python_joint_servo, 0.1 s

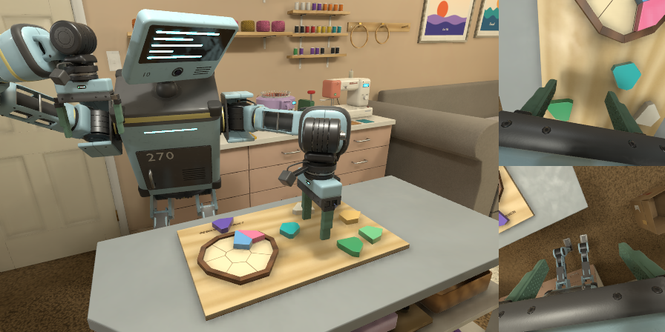R joints 156 40 -84 109 -54 106 -104, 389 -166 1142, 0 0 -100, 0 -100 0, 110. L joints 122 40 -81 70 88 -100 -57, 624 322 941, -1 -1 -100, -100 -7 1, 76. Torso joints 358. Camera 1156 67 1302, -92 18 -35, 21 98 -3
right.servo_j([2.714, 0.696, -1.472, 1.911, -0.945, 1.848, -1.812])
right.gripper.move(0.110)
left.servo_j([2.126, 0.703, -1.416, 1.214, 1.536, -1.739, -0.986])
left.gripper.move(0.076)
torso.move(0.358)

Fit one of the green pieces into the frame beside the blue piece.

left.servo_j([2.120, 0.714, -1.415, 1.069, 1.499, -1.727, -1.459])
